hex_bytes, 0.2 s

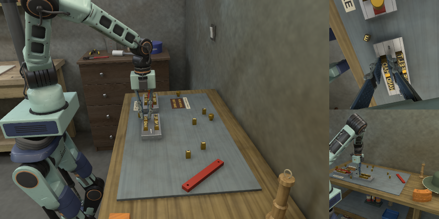R -94 459 901, 0 100 0, 100 0 7, 17. Base. Camera 517, -1 44 90, 100 3 0

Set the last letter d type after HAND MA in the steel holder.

8067FF804800800800CC1800800800
